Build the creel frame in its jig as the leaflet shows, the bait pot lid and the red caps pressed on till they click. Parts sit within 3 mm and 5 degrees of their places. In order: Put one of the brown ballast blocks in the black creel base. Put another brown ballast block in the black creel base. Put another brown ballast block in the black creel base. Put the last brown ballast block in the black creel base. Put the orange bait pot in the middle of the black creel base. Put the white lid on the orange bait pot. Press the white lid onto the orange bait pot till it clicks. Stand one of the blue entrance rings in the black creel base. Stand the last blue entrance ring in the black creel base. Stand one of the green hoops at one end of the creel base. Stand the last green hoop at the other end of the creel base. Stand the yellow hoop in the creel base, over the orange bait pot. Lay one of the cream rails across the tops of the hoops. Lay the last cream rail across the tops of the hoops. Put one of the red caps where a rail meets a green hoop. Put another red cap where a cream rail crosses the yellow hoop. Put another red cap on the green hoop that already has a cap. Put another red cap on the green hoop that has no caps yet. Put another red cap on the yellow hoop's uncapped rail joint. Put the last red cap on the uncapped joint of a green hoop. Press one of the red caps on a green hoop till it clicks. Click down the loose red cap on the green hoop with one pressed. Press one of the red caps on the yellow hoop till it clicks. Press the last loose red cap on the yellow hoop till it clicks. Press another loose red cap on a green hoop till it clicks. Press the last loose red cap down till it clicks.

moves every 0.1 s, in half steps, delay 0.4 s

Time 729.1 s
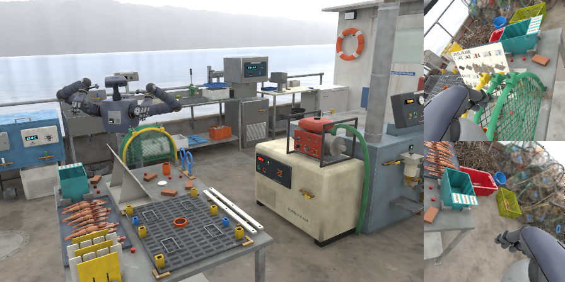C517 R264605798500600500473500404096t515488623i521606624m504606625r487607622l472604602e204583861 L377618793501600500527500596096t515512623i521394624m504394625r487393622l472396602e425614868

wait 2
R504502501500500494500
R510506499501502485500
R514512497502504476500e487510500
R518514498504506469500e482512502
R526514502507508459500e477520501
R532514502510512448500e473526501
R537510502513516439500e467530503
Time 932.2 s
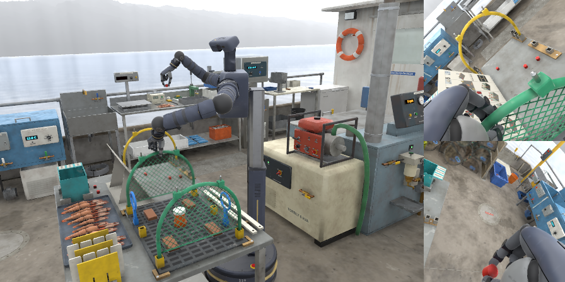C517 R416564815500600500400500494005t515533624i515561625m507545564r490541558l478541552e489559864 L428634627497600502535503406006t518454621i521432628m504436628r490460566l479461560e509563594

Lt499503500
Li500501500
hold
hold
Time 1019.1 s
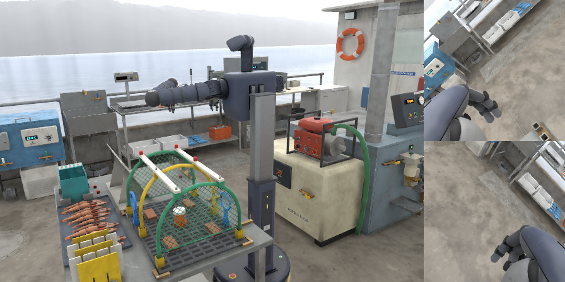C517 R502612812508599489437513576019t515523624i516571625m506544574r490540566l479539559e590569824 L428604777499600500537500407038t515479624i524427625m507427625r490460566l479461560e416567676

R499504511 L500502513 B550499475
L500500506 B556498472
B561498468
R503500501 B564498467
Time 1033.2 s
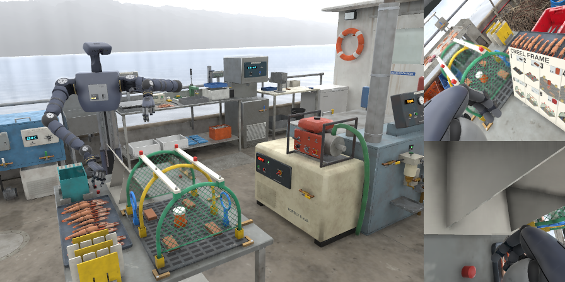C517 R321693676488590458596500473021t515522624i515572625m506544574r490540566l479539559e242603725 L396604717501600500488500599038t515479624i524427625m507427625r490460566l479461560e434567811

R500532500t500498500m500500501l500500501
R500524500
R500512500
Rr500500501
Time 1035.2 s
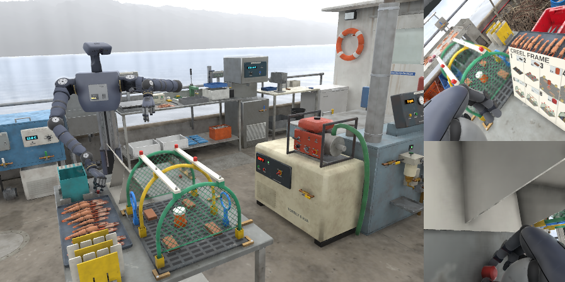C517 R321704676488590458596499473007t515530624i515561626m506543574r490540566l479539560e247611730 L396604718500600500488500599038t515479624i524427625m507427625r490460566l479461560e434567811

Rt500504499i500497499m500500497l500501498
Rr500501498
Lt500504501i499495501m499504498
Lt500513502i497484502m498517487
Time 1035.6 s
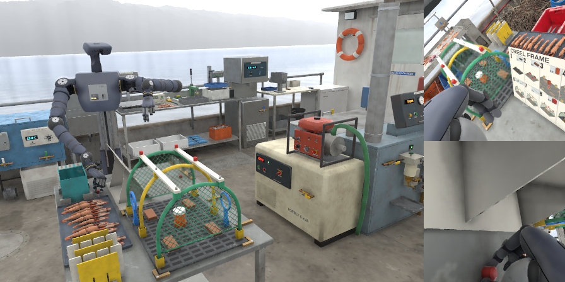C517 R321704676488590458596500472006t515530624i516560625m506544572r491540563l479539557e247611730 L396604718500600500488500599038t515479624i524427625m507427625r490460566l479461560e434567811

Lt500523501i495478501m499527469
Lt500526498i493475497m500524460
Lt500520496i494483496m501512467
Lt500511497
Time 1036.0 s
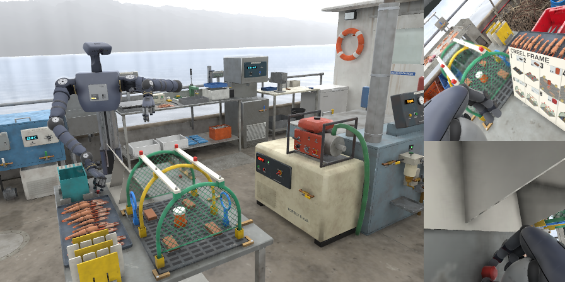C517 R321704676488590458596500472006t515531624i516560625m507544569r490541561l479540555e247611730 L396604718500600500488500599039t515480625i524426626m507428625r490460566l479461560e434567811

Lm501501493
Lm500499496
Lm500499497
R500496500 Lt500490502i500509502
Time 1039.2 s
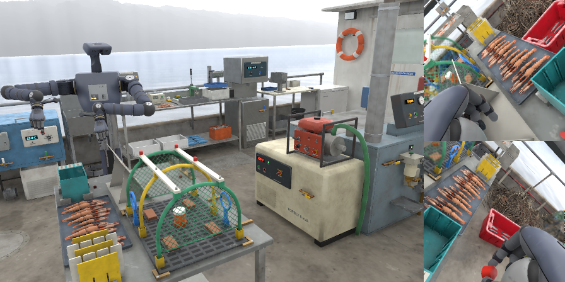C517 R248610685497600498538499408006t516531624i516560626m507544565r490543558l478541553e171560751 L323638701500600501467500594020t515478624i515429625m506456574r490460566l478461560e389598755

R502498499m500500502l501499502 L493610492498492501500e467538520
L498610494498494501500e467536520
L499604496498494501500e467534520
L499594496500494500500e466530518
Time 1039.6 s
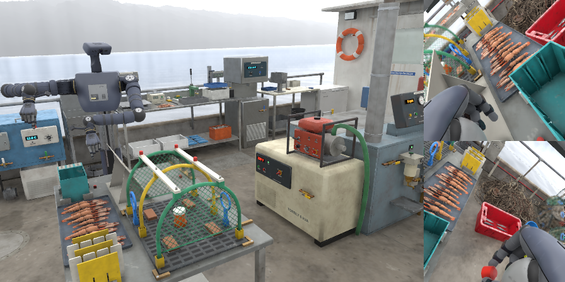C517 R239602686501600500528500404006t515531624i515560626m507544566r490542558l478541553e167559758 L311658697501600501458500591020t515478624i515429625m506456574r490460566l478461560e374607753

L499574496e468522513
L501550497498498501500e478514510
L502526499
hold
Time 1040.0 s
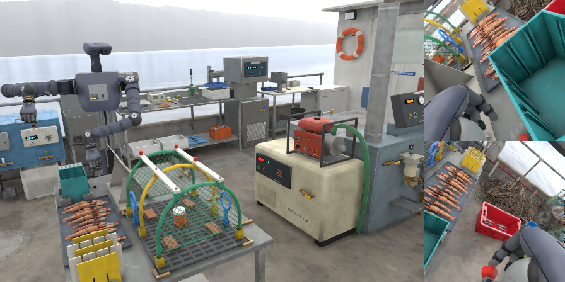C517 R239602686500600500528500404006t516531624i515560626m507544567r490541560l479540555e168559758 L310681695501600500453500588020t515478624i515429625m506456574r490460566l478461560e366614757

hold
hold
L506494498500508500500
L511488496500518500500
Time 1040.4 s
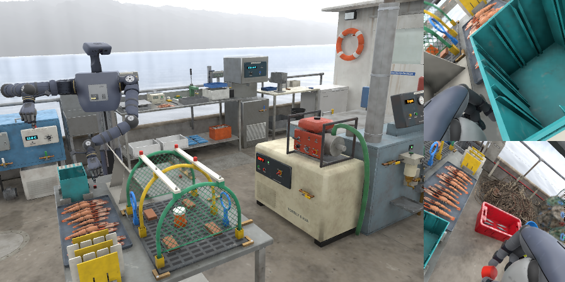C517 R239602686500600500528500404006t516531624i515560626m507544568r490541560l479540555e168559758 L309693694500600500451500587020t515478624i515429625m506456574r490460566l478461560e361618759

L510488499500526500500
L504494501501528502500
L496506501501524502500
L489514504500518500500
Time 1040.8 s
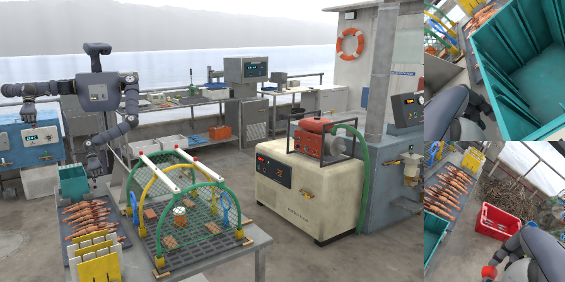C517 R239602686500600500529500404006t516531624i515560626m507544568r490541560l479540555e168559758 L310693694500600500454500589020t515478624i515429625m506456574r490460566l478461560e362618759

L491510503500510500500
hold
L500500500500500500500
hold
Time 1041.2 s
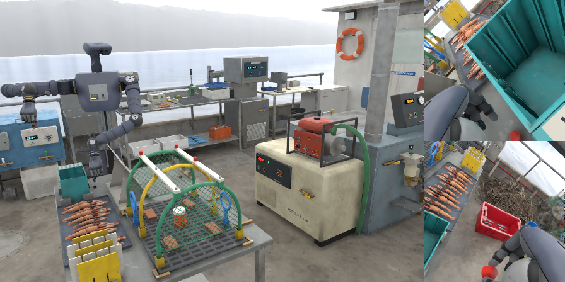C517 R239602686500600500529500404006t516531624i515560626m507544568r490541560l479540555e168559758 L310692694500600500471500596020t515478624i515429625m506456574r490460566l478461560e368616759

L502502499
L502516499t500494499i500505499r500500499l501500499
L500530500t500498500i500501500r499500500
L500538500t501492499i501506499m500500499r500500499
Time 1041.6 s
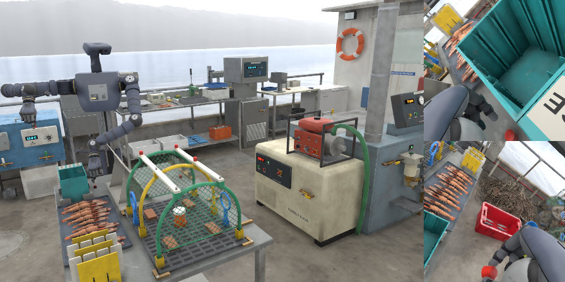C517 R239602686500600500529500404006t516531624i515560626m507544568r490541560l479540555e168559758 L309693694500600500476500597020t515478624i515429625m506456574r490460566l478461560e368617760

L499536498t500501501i500498501m500500501r500500501e480506503
L500532500t500495499i500505499m500500499r500500499e484504501
L500524500t500504501i499498501m500500501r500500501
L501512502t500503500
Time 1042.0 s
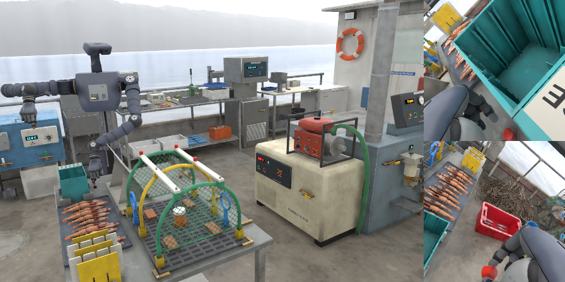C517 R239602686500600500529500404006t516531624i515560626m507544568r490541560l479540555e168559758 L310697694500600500475500597016t515475624i515431625m506457574r490460566l479461559e366618760

hold
L502500499
hold
Lt500496500i500506499
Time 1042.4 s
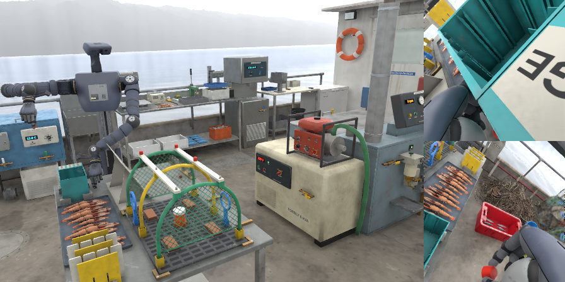C517 R239602686500600500529500404006t516531624i515560626m507544568r490541560l479540555e168559758 L309704694500600500476500597012t515472624i516433625m506457573r490460566l479461559e362619761

Lt500495500
Li500506500
Lt500496500i500504500
Lt500497500i500504500
Lt500497500i501505500
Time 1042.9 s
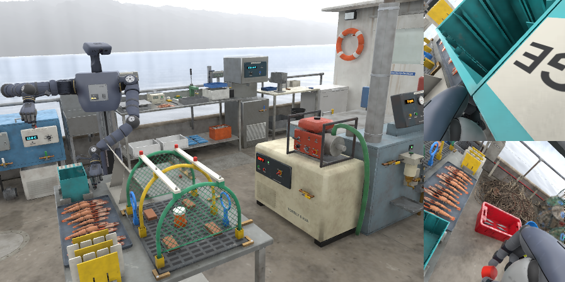C517 R239602686500600500529500404006t516531624i515560626m507544568r490541560l479540555e168559758 L309704694500600500476500597016t515475624i515432626m506457574r490460567l479461559e362619761

Lt500501500i500501500
Lt500496499i500504499m500500499r500500499
Lt501493498i501506498m500500497r500500497l500500498
hold
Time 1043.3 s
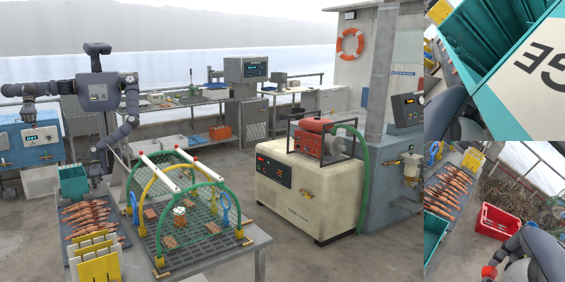C517 R239602686500600500529500404006t516531624i515560626m507544568r490541560l479540555e168559758 L309704694500600500475500597008t515470624i515438625m506457574r490460567l479461559e362619761

Lt501492498i501507498m500500497r500500497l501500497
Rt499504499i501494498 Lm500500497r500500497
Lt501493499m500500497r500500497l501500498
L500496500i501506498m500500497r500500497l500500498
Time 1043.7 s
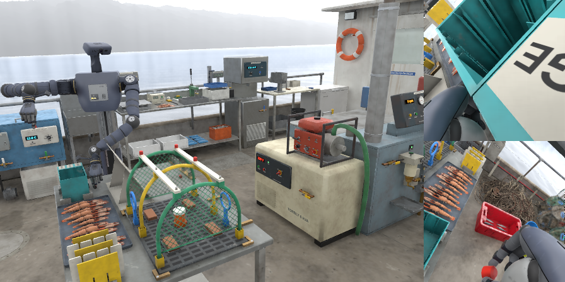C517 R239602686500600500529500404006t516531624i515560626m507544568r490541560l479540555e168559758 L309704694500600500475500597006t515469624i516440625m506456573r490460565l479461559e362619761

L500476500
L502452499t501493498m500500497r500499498l500499498
L504426501
L507408502e547468482
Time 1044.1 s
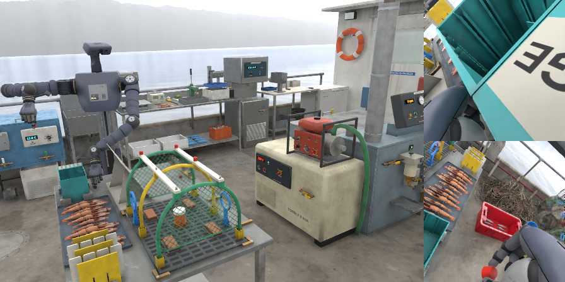C517 R239602686500600500529500404006t515531624i516560625m507544568r490541560l479540555e168559758 L309704694500600500475500597006t515469624i516440625m506456569r490460562l480461556e362619761

L511396502m500499498r499499498l500499499e548460479
L516394503e547460484
L518392502e544460485
L516392503e539458485
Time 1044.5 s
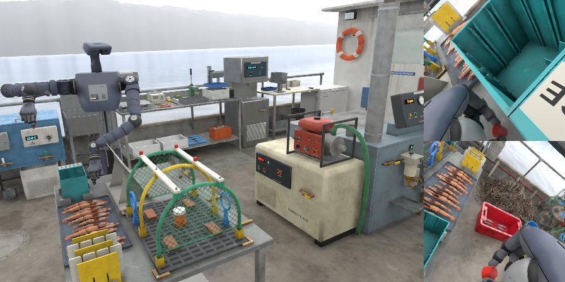C517 R239602686500600500529500404006t515531624i516560625m507544568r490541560l479540555e168559758 L310694694500600500475500597006t515469624i516440625m506456566r491460559l479460553e367617760

L518392502502502499500e537456485
L520392504e535456486
L525392506500502500500e537454490
L529394509e535452492
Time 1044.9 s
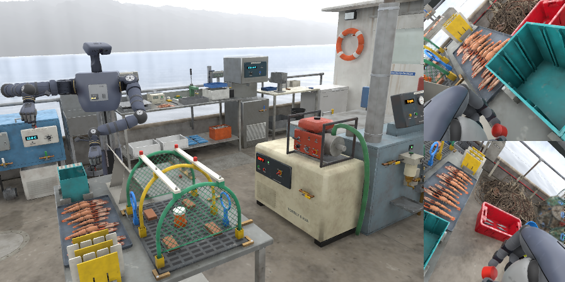C517 R239602686500600500529500404006t515531624i516560625m507544568r490541560l479540555e168559758 L313671695500600499475501597006t515468624i516440625m506455564r490459558l479459552e378608756

L531396511502502499500e536452494
Rt501505499i500496499 L534398514502502499500e535452497
L537398515500502500500e536452500
L537400517500502500500e535452503
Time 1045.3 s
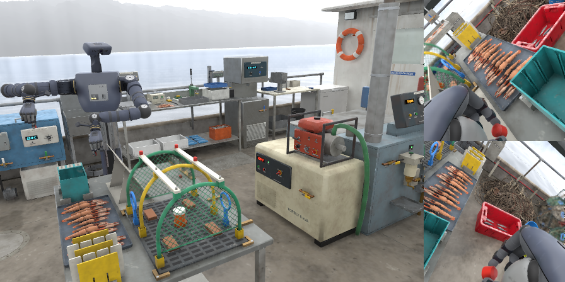C517 R239602686500600500529500404006t515531624i516560625m507544568r490541560l479540555e168559758 L317647696500600499476501597006t515468624i516440625m506455564r490459558l479459552e386599754

L537404517502502499500
L537412515502502499500
L527434512
L517454507500502500500
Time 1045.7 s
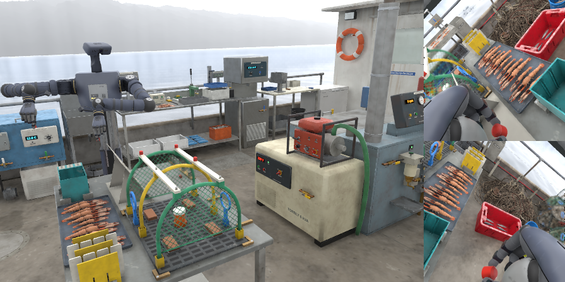C517 R239602686500600500529500404006t515531624i516560626m507544568r490541560l479540555e168559758 L324628698500600500478500597006t515468624i516440625m506455564r490459558l479459552e394588753

L510476503
hold
hold
hold
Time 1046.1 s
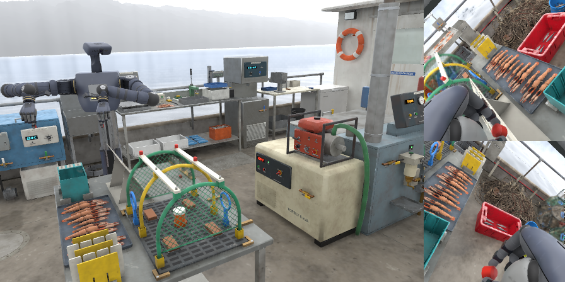C517 R239602686500600500529500404006t515531624i515560626m507544568r490541560l479540555e168559758 L332606702500600500479500598006t515468624i516440625m506455564r490459558l479459552e400580754

L500500500
B500500497
B500500488
B500500476
R496500501 B500500463
